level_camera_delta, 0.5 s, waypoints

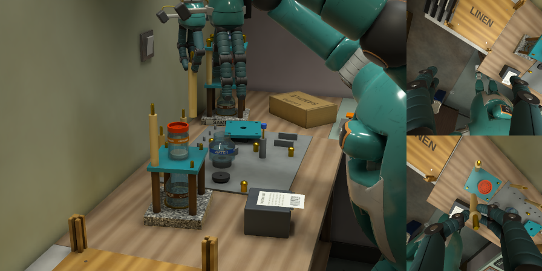R -28 296 1300, 0 100 0, -38 0 92, 10, tips 0 -15 145, 12 12 146, -12 12 146. L 35 235 918, 0 100 0, -16 0 99, 126, tips 0 75 145, 12 -74 147, -12 -74 147. Base. Camera 703, 0 34 94, 100 1 0

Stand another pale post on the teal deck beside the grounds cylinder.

R489586481500500500490t500519491i500486494m500483492 L500500500 B500500500
